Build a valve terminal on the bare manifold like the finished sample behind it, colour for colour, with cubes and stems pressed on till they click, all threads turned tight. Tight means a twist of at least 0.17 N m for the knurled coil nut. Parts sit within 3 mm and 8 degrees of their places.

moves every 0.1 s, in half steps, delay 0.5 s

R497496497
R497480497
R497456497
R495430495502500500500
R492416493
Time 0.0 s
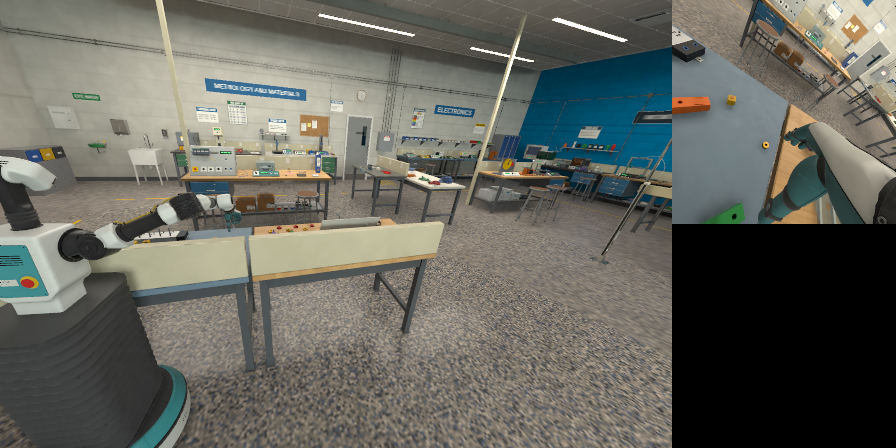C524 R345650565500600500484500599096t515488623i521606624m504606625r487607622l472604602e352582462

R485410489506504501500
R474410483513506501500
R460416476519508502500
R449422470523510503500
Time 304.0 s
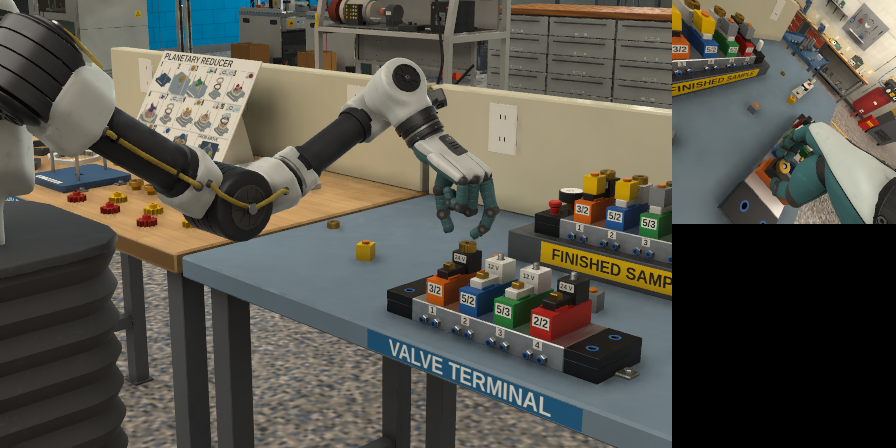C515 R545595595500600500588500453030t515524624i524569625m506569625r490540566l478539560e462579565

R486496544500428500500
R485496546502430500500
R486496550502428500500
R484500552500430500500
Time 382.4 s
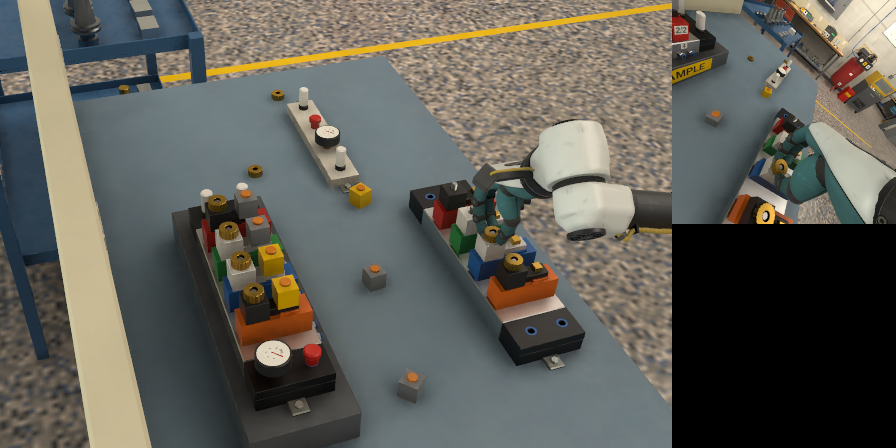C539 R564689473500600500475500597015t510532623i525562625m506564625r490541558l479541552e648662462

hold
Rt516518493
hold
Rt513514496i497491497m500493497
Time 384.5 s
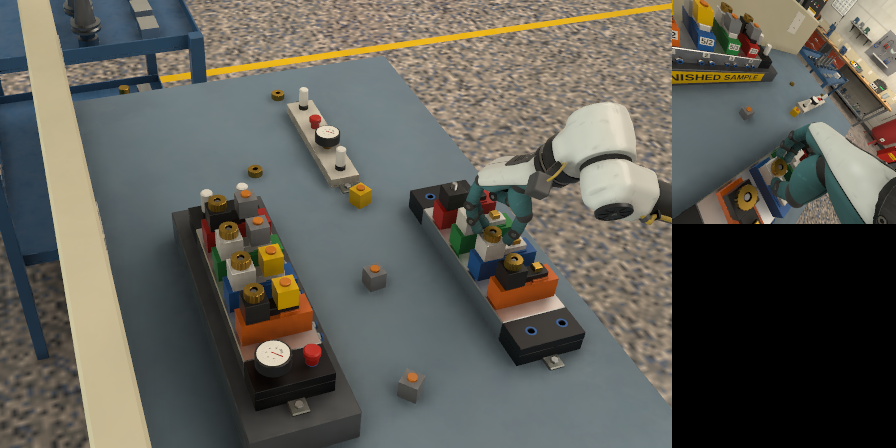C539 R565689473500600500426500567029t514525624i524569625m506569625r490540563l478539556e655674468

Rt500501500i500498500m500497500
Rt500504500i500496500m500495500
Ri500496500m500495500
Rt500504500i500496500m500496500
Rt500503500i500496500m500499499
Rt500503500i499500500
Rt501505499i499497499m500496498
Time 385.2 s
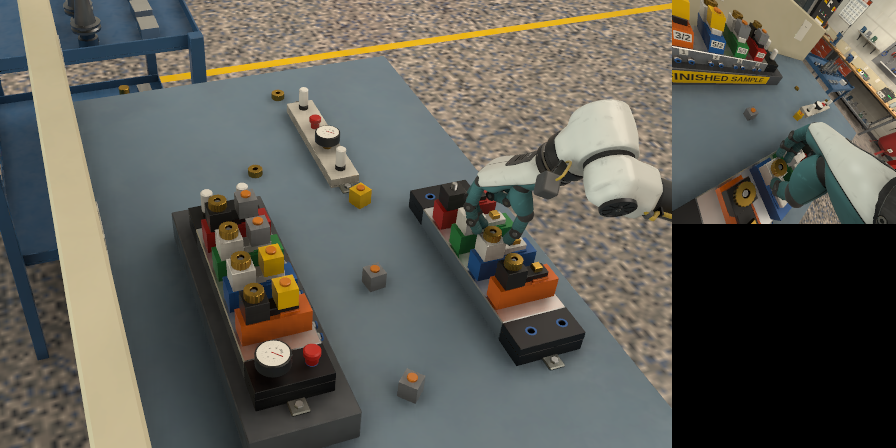C539 R565689473499600500421499561028t515525624i524568625m506568625r490540566l478539559e656675469

Rt502514496i499493498m500491497r500500497l501501498
Rt502517494i499490497m499489496
Rm499490497r500500497l501500497
Rt502517494i498490497r500500497l500500498
R504496497500518500500r500500497l500500498
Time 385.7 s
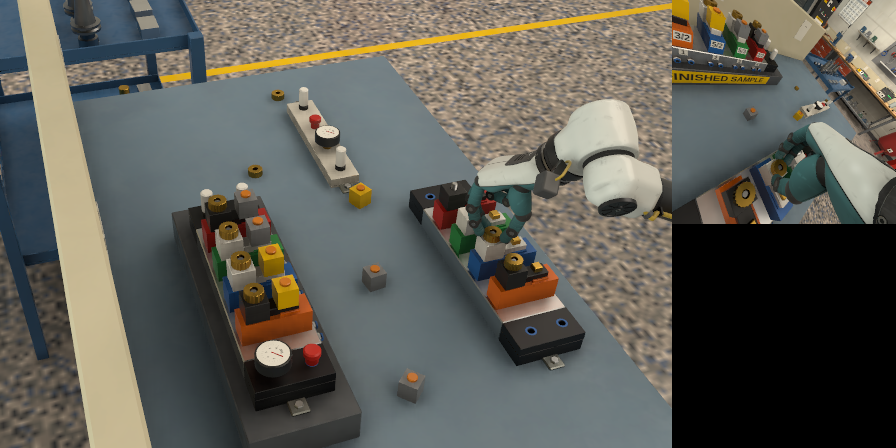C539 R565689474499600500421499561020t515529624i524564626m506564625r490540566l478539559e656675469

R502496498500542500500m500490496r500500497l500500498
R502496498500566498500t502519494i498490497m500489496r500500497l500501498
R502496498500580498500t504522492i498489496m500487494l500501498
R504496499500586500500t507524491i498489496m499486494r500501497l500501498
R506496499500586500500t511523492i498490497l500501498
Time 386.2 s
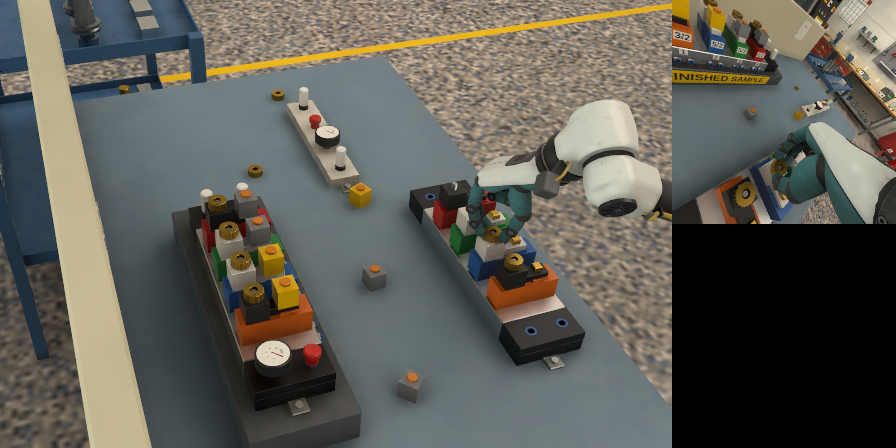C539 R565689474499600500421499561016t515531624i524563625m506562625r490540563l479540556e656675469

R504494497500574500500t513522492
R502494498500560500500t514521493r499501499l500501499
R500496498500550500500t515518494i497490496m500490495
R498494498498544500500t515514496i498491497m501494497r500502499
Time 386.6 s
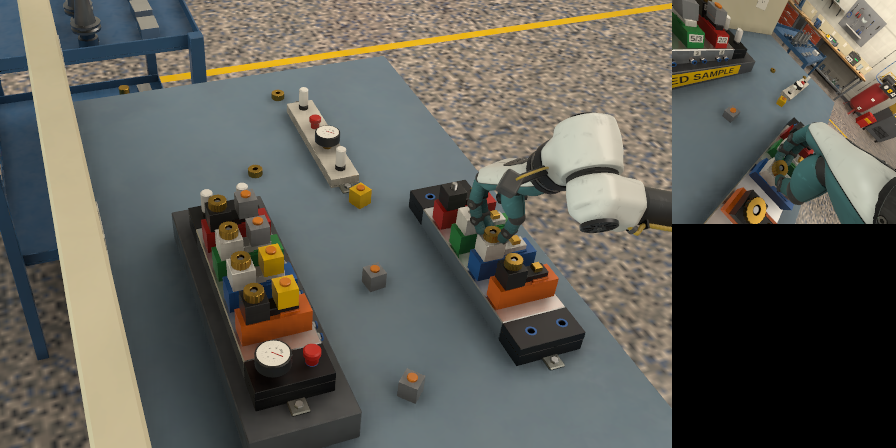C539 R564689473500600500452500588016t509532623i524561625m507564626r490540559l479541553e651668464

R498494498498528502500t516512497i498492497m501495498
R500494498498512502500i498491497m500494498
Rt515512497
Rt514512497
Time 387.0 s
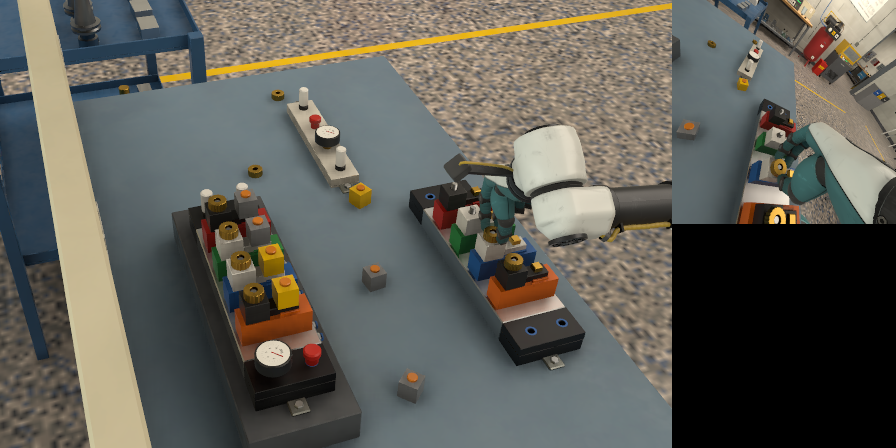C539 R565689474500600500498500600013t507534622i524563625m505560625r490541557l478542551e643653461

Rt514513496i498490497
Rt508507498i499495498m500496498
Rt500501500i500499500m500499500
Rt500498500i500502500m500502500
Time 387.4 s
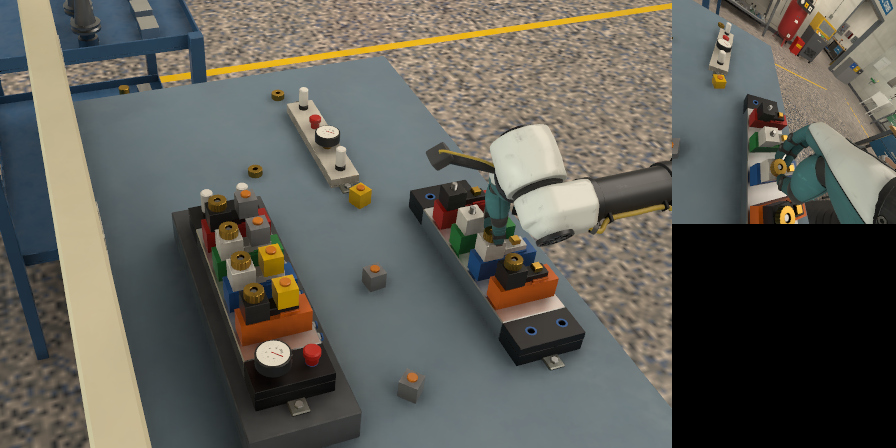C539 R565689473500600500523500597014t509533623i524563625m506561625r490543556l478542551e639641460

Rt500496500i500504500m500504500
R502496500500500500500t502494501i500506500m500507500r500499502l500499501
Rt504494501i499505500m500506500r500498504l500498503
Rt505496501i499502500r500499503l501498506
Rm500501500r500499506l500499504
R504488499t502500500l500500502
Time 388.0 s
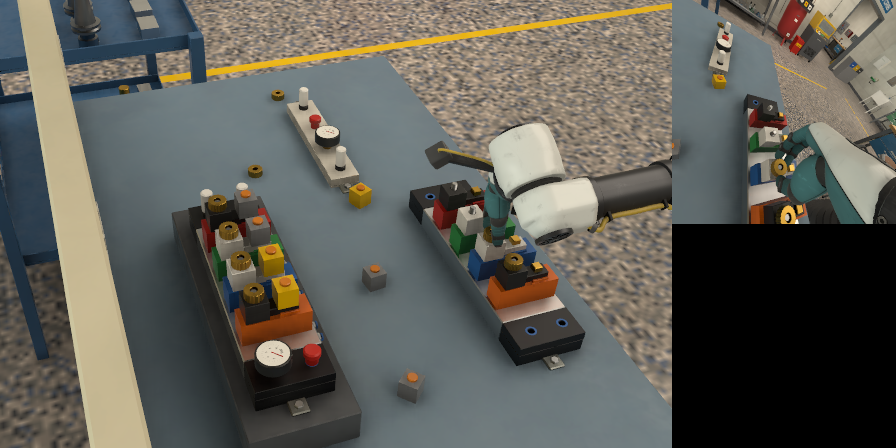C539 R565689473500600500523500597019t508530623i525565625m506564625r490543556l478542551e639641460

R504474499t501500500r500499505l500500502
R504462499t501500500r500500502
R504464499r500500502
R504472499l501500501
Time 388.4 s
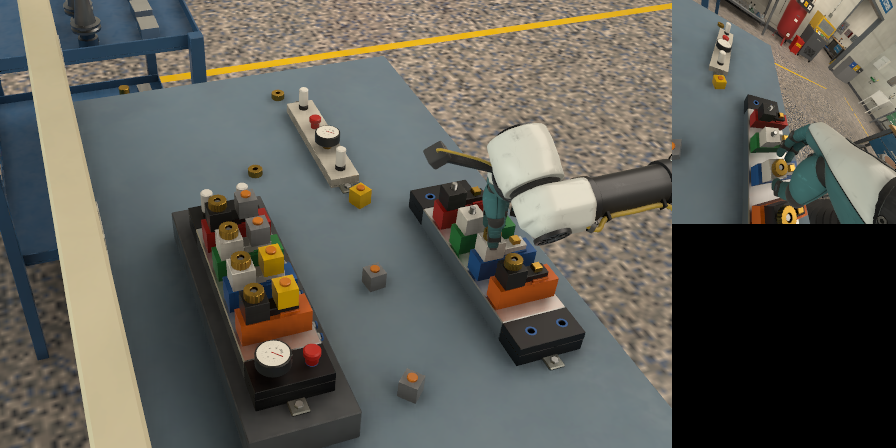C539 R564689473500600500523500597031t513524624i524570625m506570625r490541560l478540555e638640460

R504484499
hold
Rl500499501
hold
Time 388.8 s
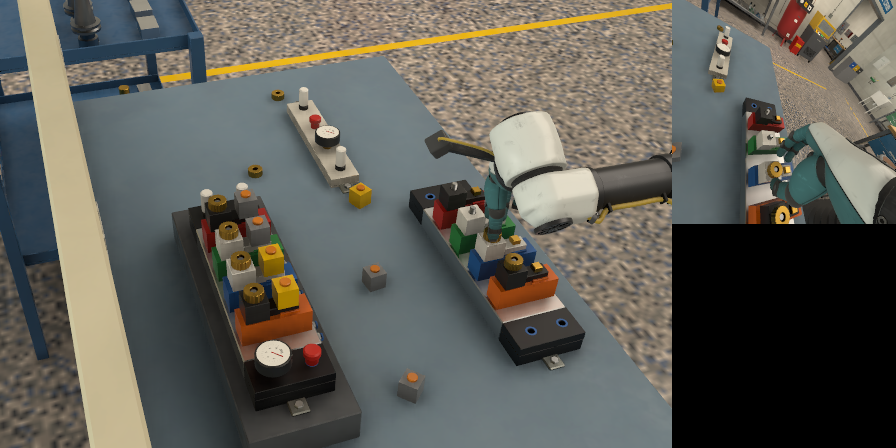C539 R564684473500600500523500597031t514524624i524570625m506570625r490540565l478540558e638640460

hold
hold
R506496499
R506496497
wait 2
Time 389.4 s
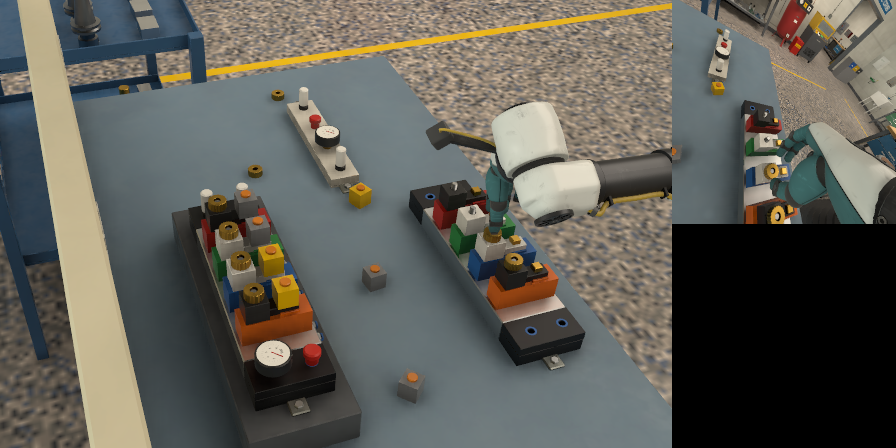C539 R564682473500600500523500597031t515524624i524570625m506570625r491540566l479539559e638639460

hold
hold
B502496500
B507489500
B513480500
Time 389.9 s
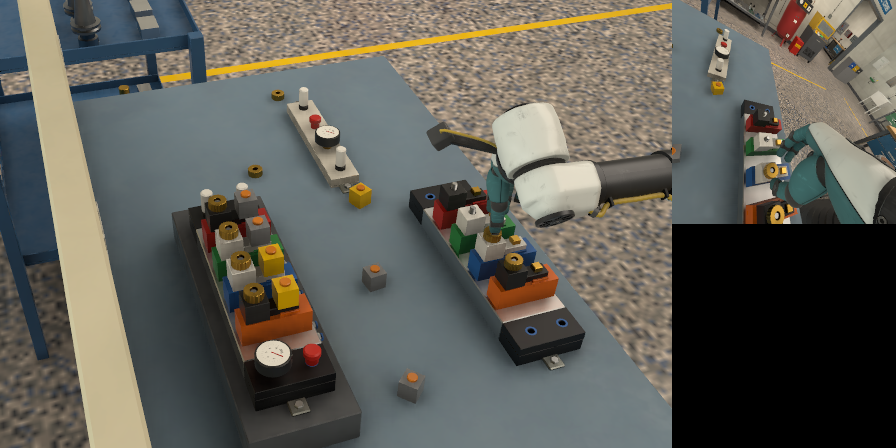C539 R564682473500600500523500597031t515524624i524570625m506570625r491540566l479539559e638640460

B518472500
R497500505 B523465500
B527459500
B531453500
B533449500
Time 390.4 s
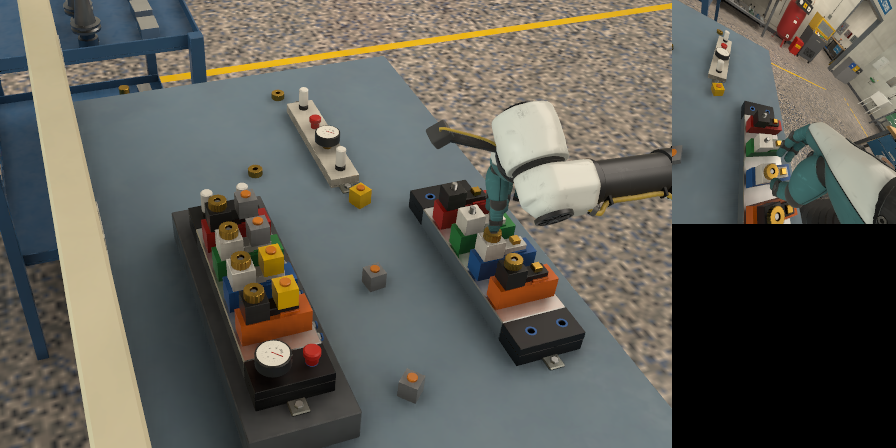C539 R564681474500600500523500597031t515524624i524570625m506570625r491540566l479539559e636639461

B536445500
B537443500
B538442500
B537444500
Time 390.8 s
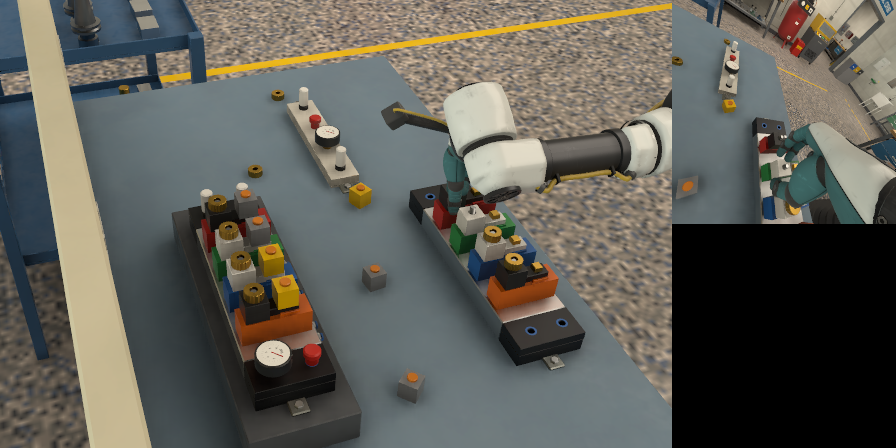C539 R549682485500600500523500597031t515524624i524570625m506570625r491540566l479539559e622639472

B536445500
B533450500
B531453500
B526459500
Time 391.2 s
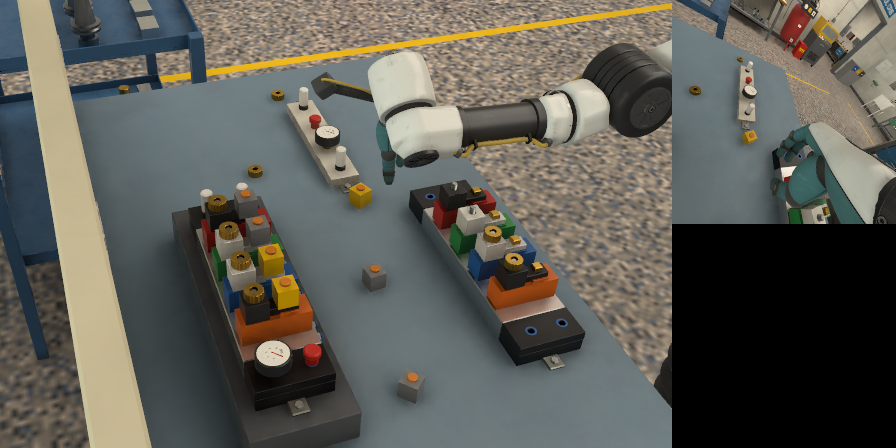C539 R527682502500600500523500597031t515524624i524570625m506570625r491540566l479539559e600640489

B523465500
B518473500
B513480500
B507489500
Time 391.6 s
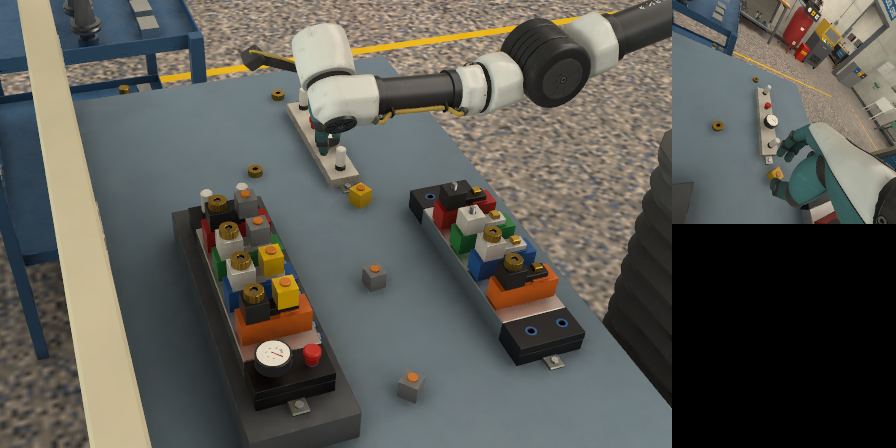C539 R506682518500600500523500597031t515524624i524570625m506570625r491540566l479539559e578640506

hold
hold
hold
hold
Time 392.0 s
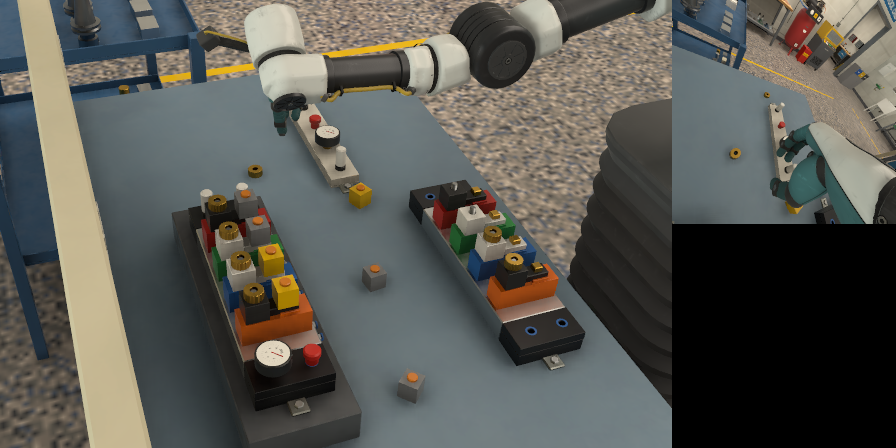C539 R489682531500600500523500597031t515524624i524570625m506570625r491540566l479539559e563640517

hold
hold
hold
hold
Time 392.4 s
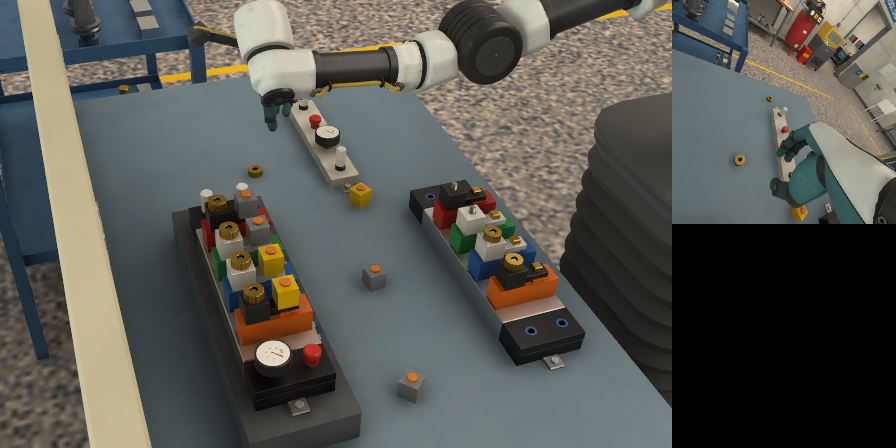C539 R486682533500600500523500597031t515524624i524570625m506570625r491540566l479539559e561640519

hold
hold
R502500502500484500500t500496500i500504500m500504500
R499506504500466500500
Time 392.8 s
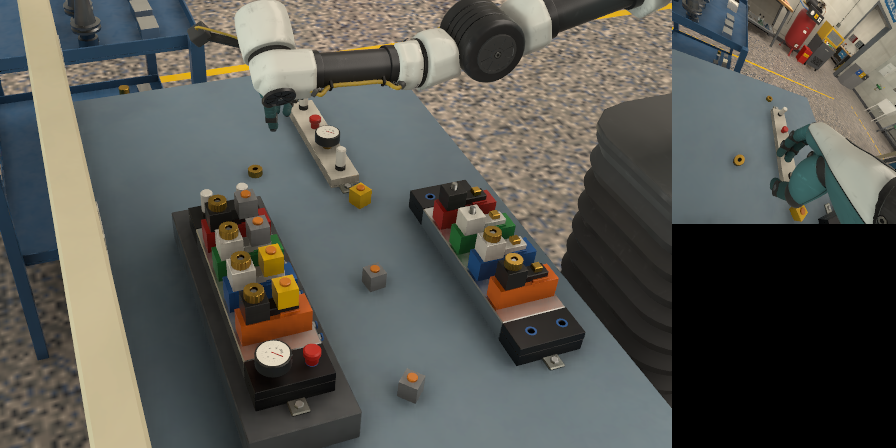C539 R487682533500600500523500597031t515524624i524570625m506570625r491540566l479539559e560640520

R497512505500450500500
R495512505500440500500
R495512507500434500500
R495514507500432502500
